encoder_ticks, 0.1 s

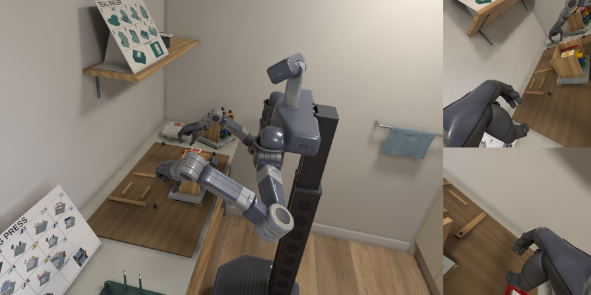R joints 60 33 -57 107 27 -73 6, 536 -266 173, 20 2 -98, 98 8 20, 40, tips 15 19 124, 23 74 126, 6 75 126, -10 41 66, -21 39 60. L joints 96 81 -62 95 120 -81 -43, 403 380 355, 18 -18 -97, -68 68 -26, 38, tips 16 -20 125, 24 -73 125, 6 -73 125, -10 -40 66, -21 -39 59. Torso joints 619. Base. Camera 104 1258 1024, 13 -87 -48, -98 -20 9
2728,2421,1398,3262,2358,1218,2112,40,15,19,124,23,74,126,6,75,126,-10,41,66,-21,39,60,3137,2966,1343,3128,3411,1122,1558,38,16,-20,125,24,-73,125,6,-73,125,-10,-40,66,-21,-39,59,619,0,0,2048

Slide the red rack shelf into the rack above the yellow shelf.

2690,2401,1405,3241,2204,1206,2273,40,15,19,124,23,74,126,6,75,126,-10,41,66,-21,39,60,3136,2967,1344,3128,3412,1122,1559,39,15,-20,125,24,-73,125,6,-73,125,-10,-40,66,-21,-39,59,618,0,0,2048
